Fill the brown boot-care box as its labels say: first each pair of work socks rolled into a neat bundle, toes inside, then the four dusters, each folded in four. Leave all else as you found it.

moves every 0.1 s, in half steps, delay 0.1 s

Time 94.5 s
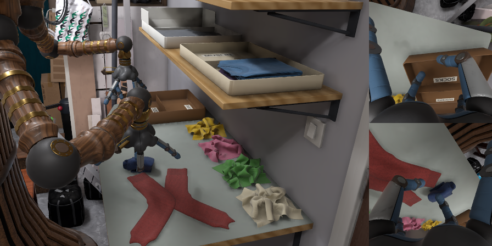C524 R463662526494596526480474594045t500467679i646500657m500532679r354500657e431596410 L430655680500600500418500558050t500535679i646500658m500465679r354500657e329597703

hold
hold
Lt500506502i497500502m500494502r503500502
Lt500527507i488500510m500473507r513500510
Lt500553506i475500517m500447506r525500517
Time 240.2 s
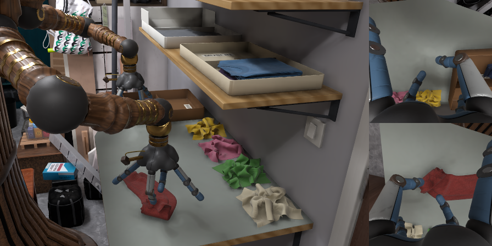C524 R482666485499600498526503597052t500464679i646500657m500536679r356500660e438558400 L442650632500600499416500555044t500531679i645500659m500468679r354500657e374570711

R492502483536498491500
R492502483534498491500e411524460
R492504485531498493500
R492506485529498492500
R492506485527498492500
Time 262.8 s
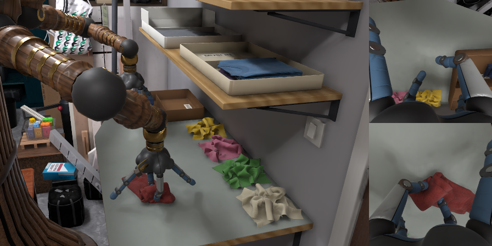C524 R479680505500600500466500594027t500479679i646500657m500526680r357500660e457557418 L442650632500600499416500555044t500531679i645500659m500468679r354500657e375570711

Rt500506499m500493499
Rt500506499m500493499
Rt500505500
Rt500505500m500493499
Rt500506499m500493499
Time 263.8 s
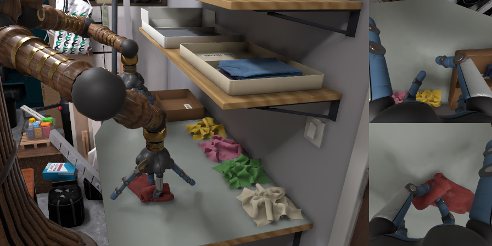C524 R479679505500600500466500594009t500489680i643500660m500518680r359500662e457557418 L442650632500600499416500555044t500531679i645500659m500468679r354500657e375570711

Ri492500506r509500506
R498498502i492500506m499458468r508500506
Ri492500505r508500505
R498500502i492500505r508500505
R498500502i492500505
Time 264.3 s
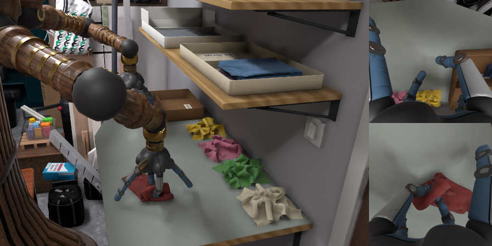C524 R479679506500600500466500594008t500490679i631500669m501517679r370500670e457557418 L442650632500600499416500555044t500531679i645500659m500468679r354500657e375570711

Ri492500505r506500504
R498498502i491500505r506500503
Ri493500504r504500502
R498500502i495500503r501500500
R498500502i496500502r502500501
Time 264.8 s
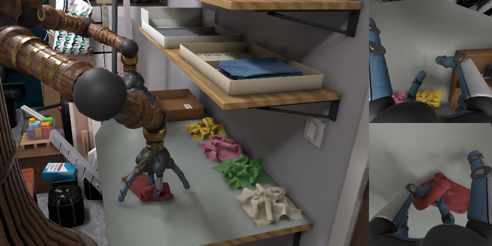C524 R479679506500600500466500594008t500490679i620500676m501517679r379500675e457557418 L442650632500600500416500555044t500531679i645500659m500468679r354500657e375570711

Ri498500501r503500501
R496498501i499500500
Ri499500500r503500501
R498500502r503500501
R498500502i499500500
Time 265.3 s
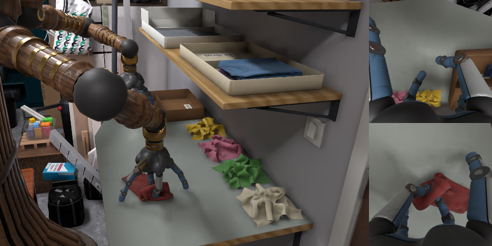C524 R479679507500600500466500594008t500490679i616500677m501517679r382500676e457558418 L442650632500600499416500555044t500531679i645500659m500468679r354500657e375570711

hold
R498498502
hold
R498500502
hold
hold
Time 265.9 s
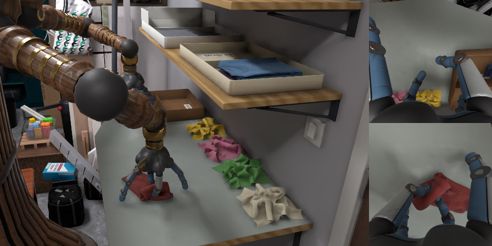C524 R479680507500600500466500594008t500490679i615500677m501517679r384500677e457558419 L442650632500600500416500555044t500531679i645500659m500468679r354500657e375570711

R498498502
hold
R496500501
hold
hold
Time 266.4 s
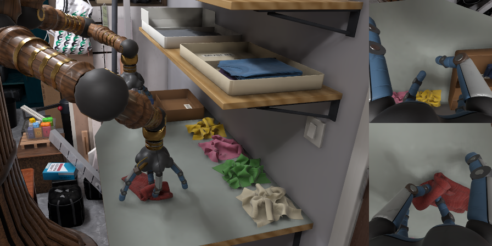C524 R478680508500600500466500594008t500490679i615500677m501517679r384500677e458558419 L442650632500600499416500555044t500531679i645500659m500468679r354500657e375570711

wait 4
R498488502498498498500
R497476504496494497500
R495470503494492497500
R495470503492492497500
R495468507492490497500
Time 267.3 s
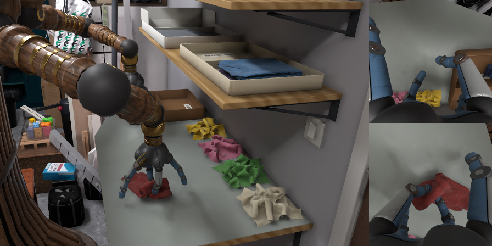C524 R478675508501600498462503593008t500490679i615500677m500517679r384500677e459555420 L442650632500600500416500555044t500531679i645500659m500468679r354500657e375570711

R495464509488490496500
R492462511485490494500
R490464515483488491500e537466552
R492466515481488489500
R490472515481488489500
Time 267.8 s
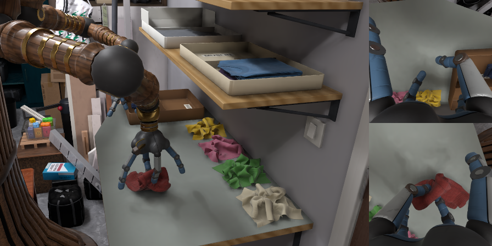C524 R477666511508599486454516587007t500489679i615500677m500516679r384500677e466547429 L442650632500600500416500555044t500531679i645500659m500468679r354500657e375570711

R488478514479488489500
R488482514478488487500
R490484515480488487500
R490486513481490489500
R495492507489494492500
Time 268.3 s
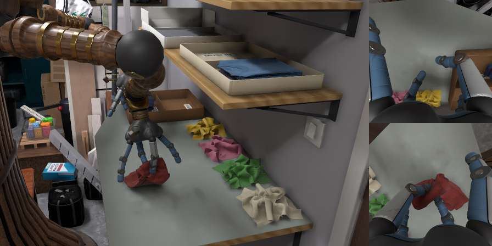C524 R475660514521593470447537577007t500489680i616500677m499515679r384500677e475542447 L442650632500600500416500555044t500531679i645500659m500468679r354500657e375570711

hold
hold
hold
hold
hold
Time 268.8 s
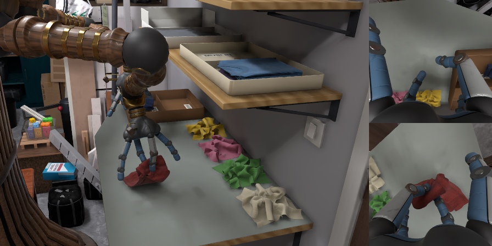C524 R474659515525591466447542573007t500489680i616500677m499515678r384500677e477542452 L442650632500600499416500555044t500531679i645500659m500468679r354500657e375570711

R498500498
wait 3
R496500497498500500500
R499506496494500497500
R501514494491498493500
R501520496489498490500
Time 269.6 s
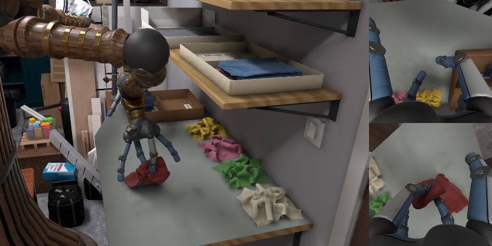C524 R475660515527589464447545572007t500488680i616500677m499515678r384500677e477543453 L442650632500600499416500555044t500531679i645500659m500468679r354500657e375570711

R501522496487498490500
R498522498485498490500
R498524500485498490500m501461470
R496526501485496490500e509530558
R496526501486496488500e509528564
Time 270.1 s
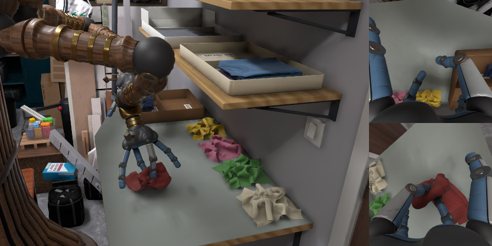C524 R475667514535581453451558564007t500488680i616500677m498514678r384500677e480550465 L442650632500600499416500555044t500531679i645500659m500468679r354500657e375570711

R493524507488498488500
R488522510491498493500
R486520512491496495500
R486518512493498493500
R488514512495500495500
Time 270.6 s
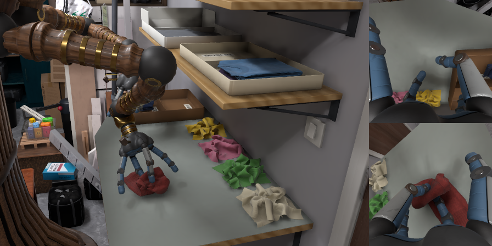C524 R473673517543573446454569556007t500488680i616500677m498514677r384500677e482558480 L442650632500600499416500554044t500531679i645500659m500468679r354500657e375570711

R488514512496500497500
R488512510496500497500m502462471
R488510510496498497500
R493506505
R498500500500500498500
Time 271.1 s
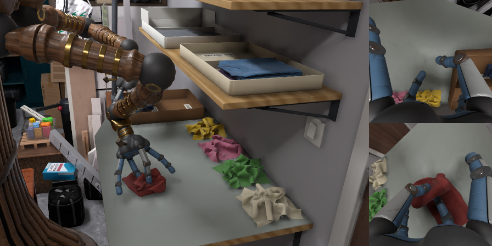C524 R470676520545569444456572553007t500488680i616500677m498514677r384500677e481565488 L442650632500600499416500555044t500531679i645500659m500468679r354500657e375570711

hold
R498500498
hold
hold
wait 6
R501496496
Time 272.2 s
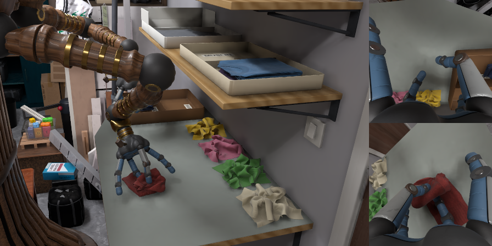C524 R470676520546569444456572554007t500488680i616500677m498514677r384500677e481565488 L442650632500600499416500555044t500531679i645500659m500468679r354500657e375570711

R501494494t500523483i507500497m502471479r493500497
R501494494t500505493i517500491m502491493r483500491
R501494494t500490498i526500484m502508501r478500487
R503494494t500489498m502512502
Rt500490499i515500488m502513503r484500488
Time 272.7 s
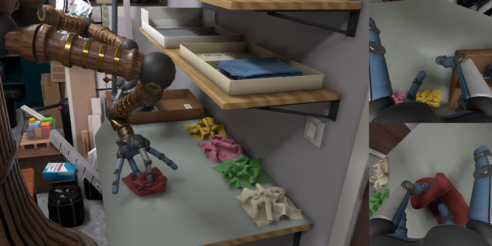C524 R471675519546569444456572554016t500481679i635500666m499516677r367500668e481564487 L442650632500600499416500555044t500531679i645500659m500468679r354500657e375570711

R501496496t500493500m501510502
R501494494t500499501m500503501r493500494
R501494494t500501500m499498499
R501494494t500507497i498500502m499488495r502500502
R496490501t500501500i501500500m500498500r499500499
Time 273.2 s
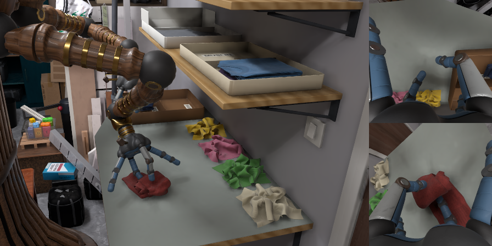C524 R472674519546569444456572554032t500474679i645500658m500526679r355500658e481563486 L442650632500600499416500555044t500531679i645500659m500468679r354500657e375570711

R491484507t500505498i498500502m500493497r502500502
R488482510t500508496i493500506m500489494r505500504
R488484512t500498501i501500499m500503501r497500497
R490484511r496500496
R491486509m500510505r495500496
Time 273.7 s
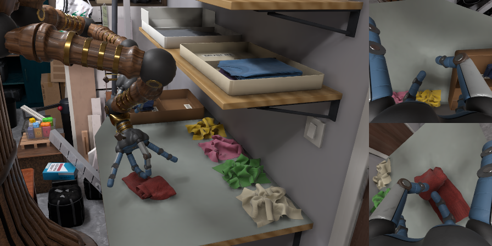C524 R470670521546569444456572554018t500480676i643500661m500517675r359500662e481562487 L442650632500600499416500555044t500531679i645500659m500468679r354500657e375570711

R493492505i502500498r495500496
hold
R498498498
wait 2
R499492496509502507500t500497500m500504500
R499484494516502513500t500491500m500510500e504466446
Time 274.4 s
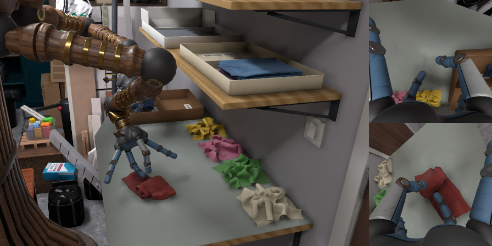C524 R469668522546569444456572554030t500475679i646500657m500525679r356500659e482561489 L442650632500600499416500555044t500531679i645500659m500468679r354500657e375570711

R501482490520502515500t500486500m500515500
R500482490520502515500
R502482488522502515500
R502484488524504518500
R502486488523504520500
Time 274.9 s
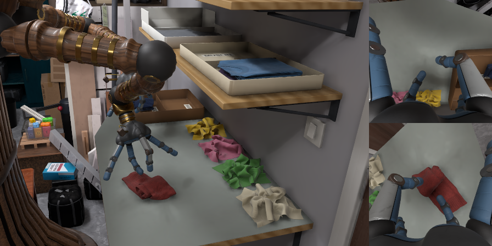C524 R469664521534584457449555566058t500461679i646500657m500539679r356500659e481552470 L442650632500600499416500555044t500531679i645500659m500468679r354500657e375570711

R502486486525504520500
R502490484527504520500
R504494484527502520500e463482399
R504496484529502521500e456484400
R507496483531504521500
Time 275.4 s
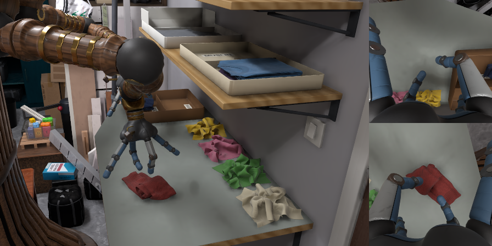C524 R469662519515596478443527578060t500461679i646500657m500540679r356500659e473546443 L442650632500600499416500555044t500531679i645500659m500468679r354500657e374570711

R507500481531504521500
R509500481531502521500
R513502482532502519500
R513502482530504519500
R513502482528504518500
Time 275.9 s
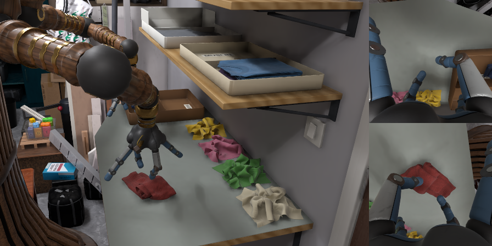C524 R471662515496600507443492582060t500461679i646500657m500540679r356500659e458547418 L442650632500600499416500555044t500531679i645500659m500468679r354500657e374570711

R515504484528504518500
R515506484526502518500
R513506484524502516500
R512506486522502513500e465542477
R512506486522502513500e470542483
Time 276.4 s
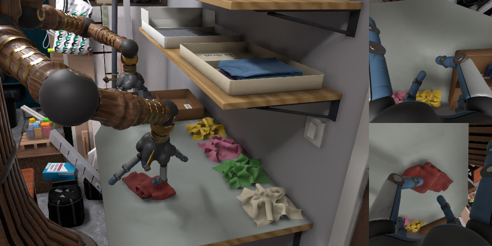C524 R475663511480593532449462578060t500461679i646500657m500540679r356500659e444556405 L442650632500600499416500555044t500531679i645500659m500468679r354500657e375570711

R512506486520502513500
R512508488518502513500
R507504493511502508500
hold
hold
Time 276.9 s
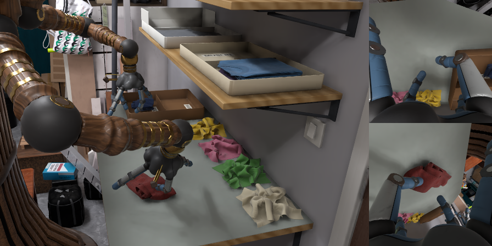C524 R478665509470583547456444570060t500461679i646500657m500540679r356500659e437567401 L443650632500600500416500555044t500531679i645500659m500468679r354500657e375570711

hold
hold
hold
R498500502
hold
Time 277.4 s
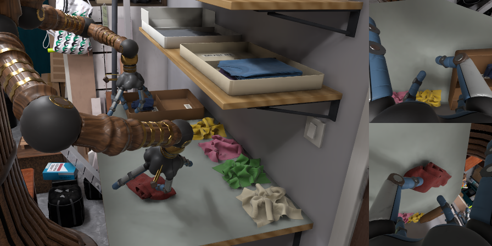C524 R478665509470583547456444570060t500461679i646500657m500540679r356500659e437567401 L442650632500600500416500555044t500531679i645500659m500468679r354500657e375570711

hold
hold
R501510492502504500500t500499500m500501500
R504524484504508503500
R504534486504510503500
R501536492504508501500e490528502
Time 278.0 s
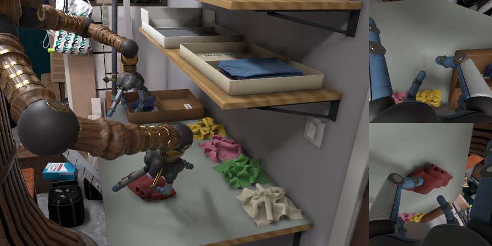C524 R479668507471582549459443571061t500460679i646500657m500541679r356500659e435570401 L442650632500600499416500555044t500531679i645500659m500468679r354500657e375570711

R498534500e499524508
R495530505500502500500e504520511
R495518505
R498504502
hold
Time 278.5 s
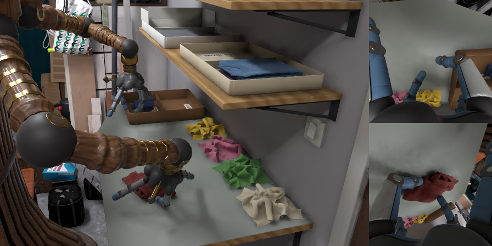C524 R479676507472581552462441571061t500460678i646500657m500541679r356500659e433576402 L443650632500600500416500555044t500531679i645500659m500468679r354500657e375570711

Rt500498501
hold
Rt500501501m500497500
R498500500t500504500m500495500
R498502502t500505500
R497502504t500505500m500495500
R498502502t500505500m500495500
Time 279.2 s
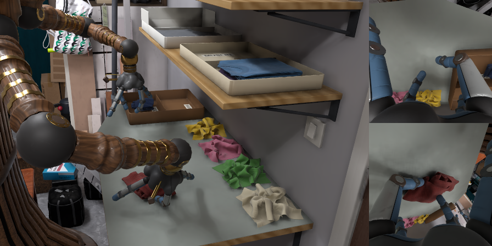C524 R479677507472581552462441571053t500464679i646500657m500537679r356500659e433576402 L442650632500600500416500555044t500531679i645500659m500468679r354500657e375570711

R496502501t500505500m500495500
R496502501t500505500m500495500
R498502502t500505500m500495500
R498502502t500505500m500495500
R495502503t500505500m500495500
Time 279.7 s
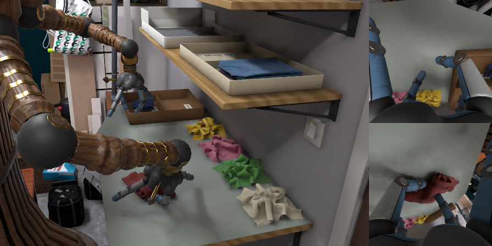C524 R479677508472581552462441571039t500472679i646500657m500530679r356500659e433576402 L442650632500600500416500555044t500531679i645500659m500468679r354500657e375570711

R495502503t500505500m500495500
R498502502t500505500m500494500
R498502502t500505500m500494500
R498504502t500505500m500494500
R496504501t500505500m500494499
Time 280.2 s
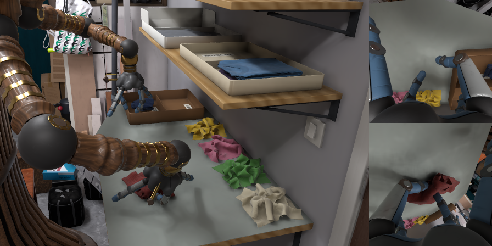C524 R478678508472581552462441571024t500479679i646500657m500523680r356500659e433577402 L442650632500600500416500555044t500531679i645500659m500468679r354500657e375570711

R496502501t500505500m500493499
R495502503t500505500m500493499
R497502504t500506500
R497502504t500506499m500493499
R496504501t500507499m500493499
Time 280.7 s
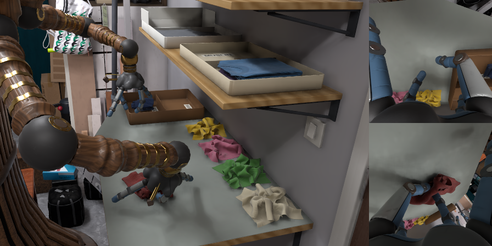C524 R478679509472581552462441571011t500486680i646500657m500517680r356500659e433578403 L442650632500600500416500555044t500531679i645500659m500468679r354500657e375570711

R496504501t500507499m500492499
R497502504t500502499m500495498
R495504503t500513492i497500503m500478487r501500500
Rt500524484i493500506m500463474r504500503
Rt500531478i492500506m500454464r507500506
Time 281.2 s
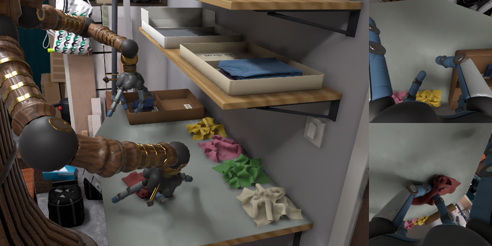C524 R478680509472581552462441571006t500489680i646500658m500515681r356500660e433578403 L442650632500600500416500555044t500531679i645500659m500468679r354500657e375570711

Ri492500506m500455465r507500505
Ri492500506m500456465r506500504
Ri492500505r505500504
Ri492500505r508500505
Ri492500505r508500505
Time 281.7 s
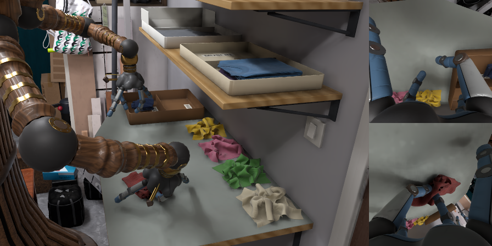C524 R478680509472581552462441571003t500491679i632500668m500514680r368500669e433579403 L442650632500600500416500555044t500531679i645500659m500468679r354500657e375570711

Ri492500505r505500503
Ri492500505r504500502
Ri491500504r503500502
Ri492500504r503500502
R498496502493498495500i494500503r503500501
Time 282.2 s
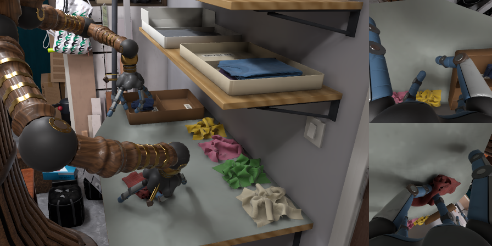C524 R478680509472581552462441571003t500491679i620500675m500514680r376500674e433579403 L442650632500600500416500555044t500531679i645500659m500468679r354500657e375570711

R495486505481496489500r501500500e539450510
R495482509476494486500e552434516
R492480511474494486500r503500501
R490480513476494486500
R488478514476494486500r504500502
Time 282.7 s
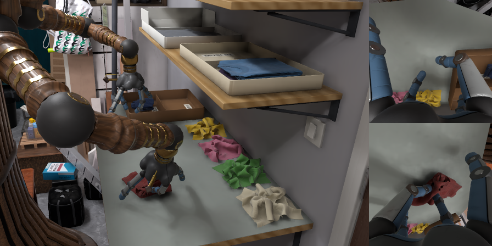C524 R477677511479591535454459579003t500491679i616500677m500513680r380500675e442566406 L443650632500600500416500555044t500531679i645500659m500468679r354500657e375570711

R485480516476494486500r504500501
R485482518476494484500r503500501
R483484520476494484500e553464552
R483484520476494484500e552468556
R483486522478494485500m500457466e550476560
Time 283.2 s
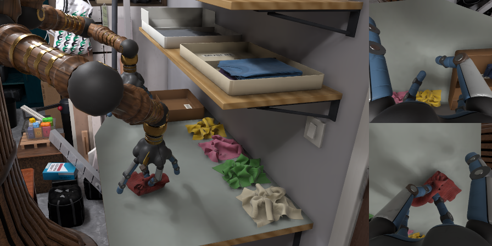C524 R473672515492599512445485582003t500491679i616500677m500513680r385500677e456554416 L442650632500600500416500555044t500531679i645500659m500468679r354500657e375570711

R480488523478494485500
R478490523476494484500
R481492521476494484500
R481496521478494485500
R481498521478494483500
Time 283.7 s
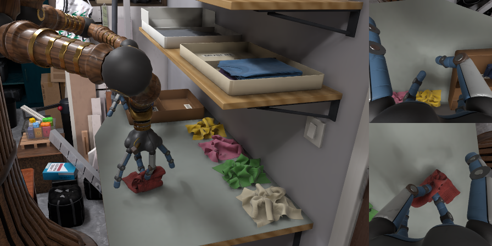C524 R469670521507599491441512580002t500491679i616500677m500513680r385500677e469549434 L442650632500600500416500555044t500531679i645500659m500468679r354500657e375570711

R481500521476494482500
R481502521476494482500
R481504519478494483500
R483506518478494483500
R485508516478496483500
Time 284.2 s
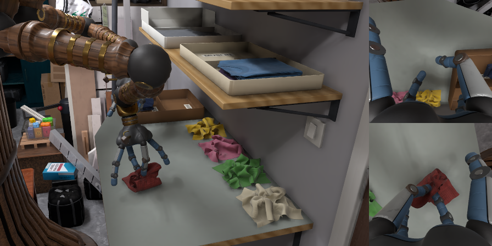C524 R465670526524593471441537571002t500490679i616500677m500512680r385500677e478553458 L442650632500600500416500555044t500531679i645500659m500468679r354500657e375570711

R486510512479496481500e513524601
R486512510479494481500
R488514510479494481500
R491516507479494481500
R493516503481494481500
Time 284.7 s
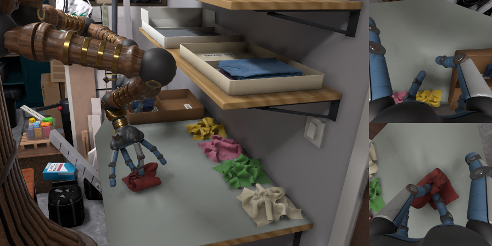C524 R463673529542579455446561558002t500490679i616500677m500512679r385500677e482561485 L442650632500600499416500555044t500531679i645500659m500468679r354500657e375570711

R494512501486496488500
hold
hold
hold
R498500498
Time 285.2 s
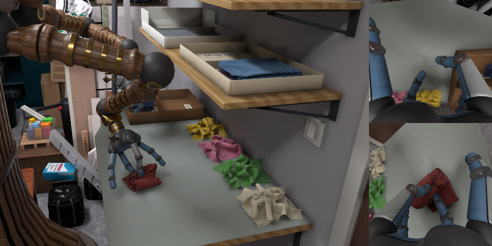C524 R462675529548572450450570552002t500490679i616500677m500512679r385500677e480566496 L442650632500600499416500555044t500531679i645500659m500468679r354500657e375570711

R498500498
R499502496
hold
hold
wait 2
R500496498
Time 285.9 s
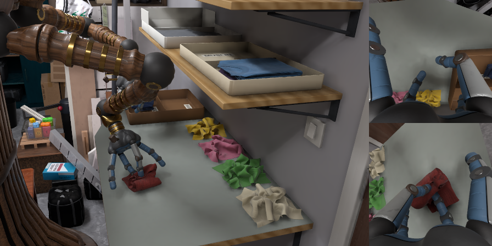C524 R462675529548572450450569552002t500490679i616500677m500512679r385500677e480566496 L442650632500600499416500554044t500531679i645500659m500468679r354500657e375570711

R503494496t500522484i507500497m500468476r493500497
R503496494t500503494i517500491m500491491r480500489
R501496494t500487499i522500487m500510498
R501494494t500485500i518500488m500514500r480500487
R503494494t500485501i514500489m501515502r485500489
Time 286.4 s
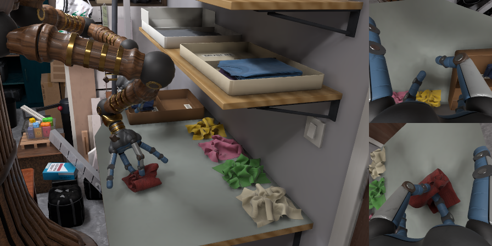C524 R463674528548572450450569552012t500484678i633500668m500515676r367500668e480565495 L442650632500600499416500555044t500531679i645500659m500468679r354500657e375570711

R503494494t500493501i510500491m500509502r489500491
R501494494t500499500i507500494m500502501
R501494494t500502500
R501494496
R496490501
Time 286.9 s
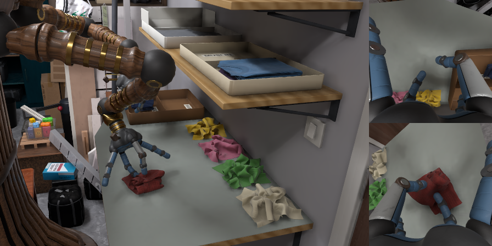C524 R464673527548572450450570552031t500474679i646500657m500525679r354500658e481564494 L442650632500600499416500555044t500531679i645500659m500468679r354500657e375570711

R491486507
R489484508
R489482508
R488482510
R489484508
